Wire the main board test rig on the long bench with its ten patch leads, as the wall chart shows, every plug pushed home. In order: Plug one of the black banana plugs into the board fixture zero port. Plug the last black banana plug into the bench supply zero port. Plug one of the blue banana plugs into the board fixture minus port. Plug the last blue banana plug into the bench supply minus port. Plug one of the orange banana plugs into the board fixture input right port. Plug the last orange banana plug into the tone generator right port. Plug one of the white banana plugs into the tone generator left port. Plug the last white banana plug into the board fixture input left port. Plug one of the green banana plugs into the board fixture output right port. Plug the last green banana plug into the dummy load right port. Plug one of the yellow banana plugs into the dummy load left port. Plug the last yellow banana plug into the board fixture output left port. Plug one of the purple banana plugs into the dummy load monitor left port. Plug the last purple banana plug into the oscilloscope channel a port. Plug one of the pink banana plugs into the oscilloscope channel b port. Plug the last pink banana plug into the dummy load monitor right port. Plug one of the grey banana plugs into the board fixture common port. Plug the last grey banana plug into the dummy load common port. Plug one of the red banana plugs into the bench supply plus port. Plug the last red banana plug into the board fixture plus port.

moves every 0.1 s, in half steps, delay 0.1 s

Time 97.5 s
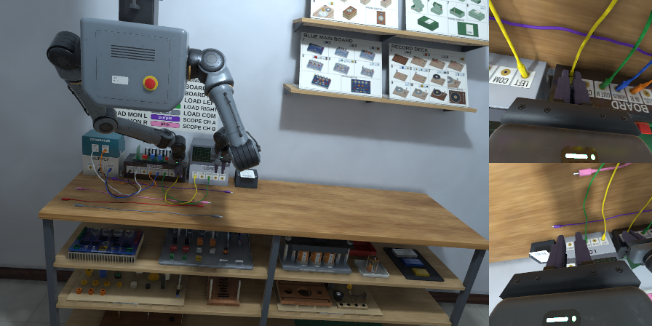C519 R488654649497591542400500494020e512596545 L435679687498591542400500494010e365597618

L500500497500500500500e496498502
Le498498503
L500500497
hold
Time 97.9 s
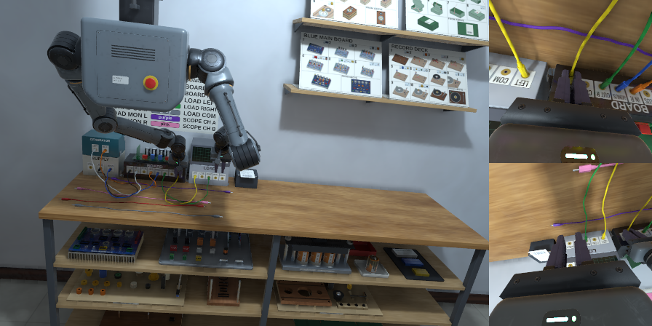C519 R488653650497591542400500494020e512596545 L435679687498591542400500494010e365597619

hold
L500500497500500500510
hold
hold
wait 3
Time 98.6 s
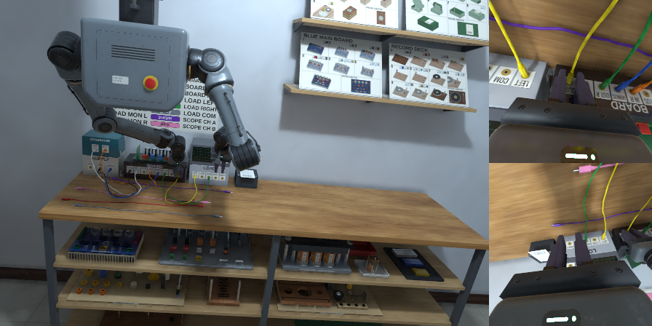C519 R488653650497591542400500494020e512596545 L435679686498591542400500494020e364598618

R500500500500504500500 L501496496
R502500501500512500500 L500490490
R502500501500520500500 L499484482500496500500
R503500500500528500500 L499476474500492500500
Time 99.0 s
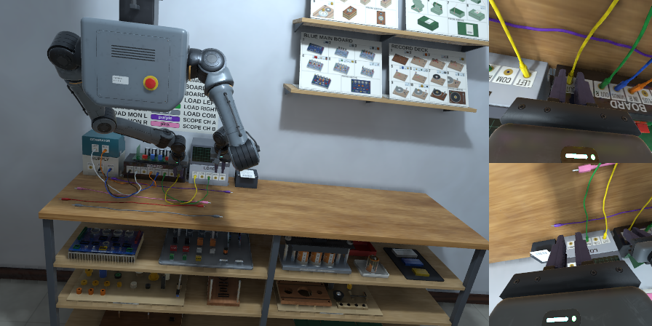C519 R488653650499591542400500498020e511597544 L435678685498591542400500494020e363598618

R503500500500534500500 L500472470500486500500
R504500501500536500500 L496474469500478500500
R508504509501536498500 L486480469500474500500
R509510517501536498500 L474484472499472502500
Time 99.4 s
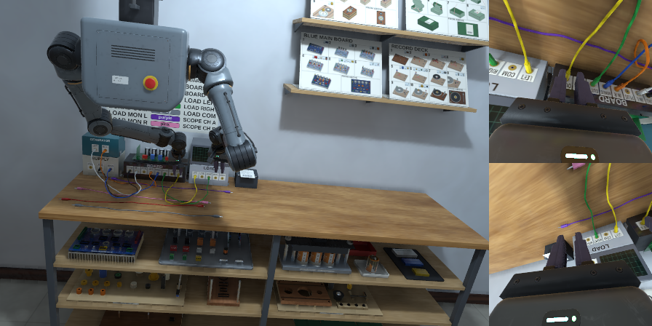C519 R489653651509591541402500522020e509597543 L434673679494591542401501483020e361601615

R513514523500536500500 L467490474499472502500
R512516527500538500500 L461492475500472500500
R511516526500538500500 L458494476500472500500
R513514525500536500500 L460492477500472500500
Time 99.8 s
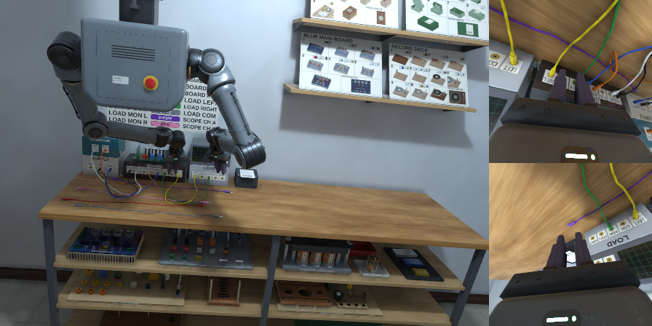C519 R491657655520591537413500549020e518597553 L427670673485591539407500463020e356603611

R513516525500536500500 L461492475500472500500
R511518526501536498500 L459494474499472502500
R511516526501536498500 L461492475500472503500
R513516525500536500500 L461492475502472501500
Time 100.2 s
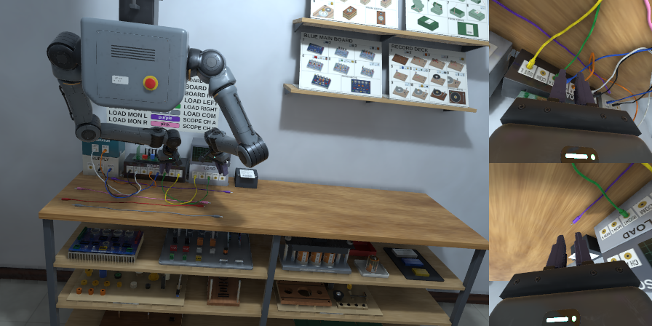C519 R494660661530591530430500571020e520599566 L418668667477591535417500444020e351605607

R509518524499534502500 L459494474500472500500
R507518523500534500500 L459494474500472500500
R510516523500536500500 L461492475500472500500
R512514524500536500500 L461492475499472502500
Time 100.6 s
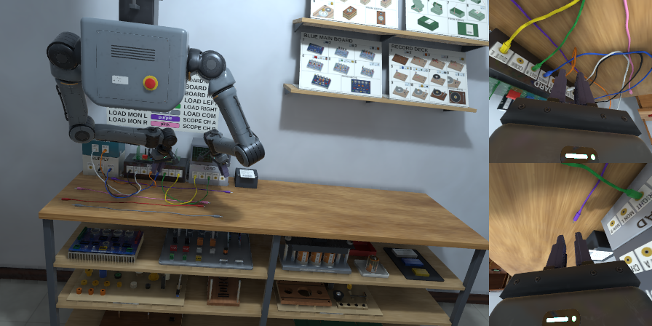C519 R496664666537591521451500587020e517602575 L409667662470591529431501427020e346606605

R509516524500536500500 L462492474499472502500
R509516524500536500500 L462492474500472500500
R509520522500536500500 L464496475500472500500
R507524518500534500500 L465502476500474500500
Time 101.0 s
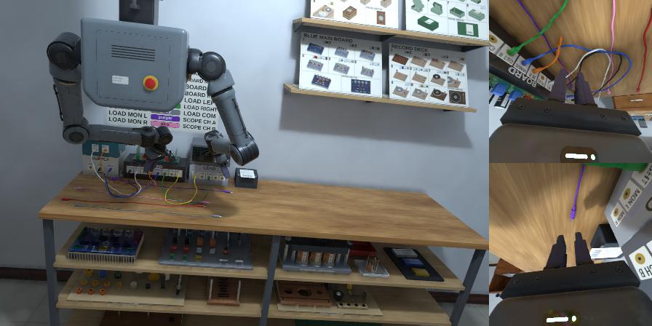C519 R499668671541591509477500597020e512605585 L401665656464591522448500414020e341607602

R506528515500530500500 L473512482500478500500
R504532508500522500500 L486526489499482502500
R502528501501514498500 L495526496499490502500
L501512498500496500500
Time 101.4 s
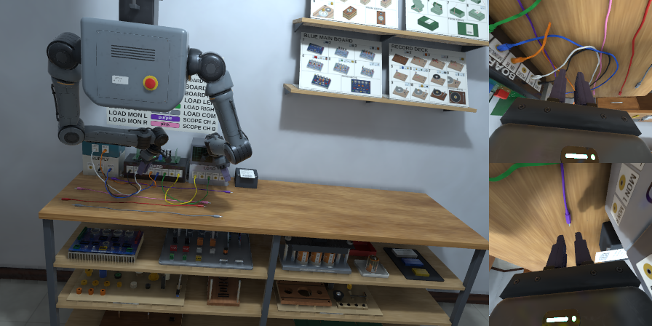C519 R500674675542591500500500600020e506607592 L395668652461591515464500407020e339608599

R500502500 L500502500
hold
hold
R500516500
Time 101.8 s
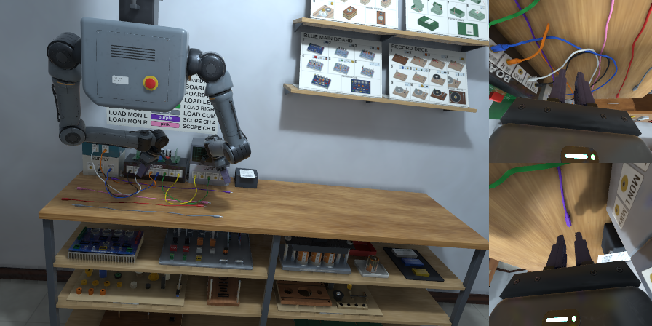C519 R500676675543590499502500600020e505607593 L395669652460591514466500406020e340608599

R500532500499502502500
R497542500500504503500
R497542500502504501500
R500538500
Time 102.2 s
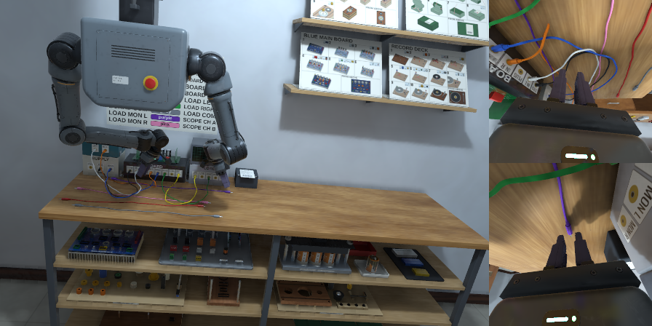C519 R500683675542591498504500600020e502608593 L395669652460591514466500406020e340608599

R500530500
R500522500
R500516500
hold
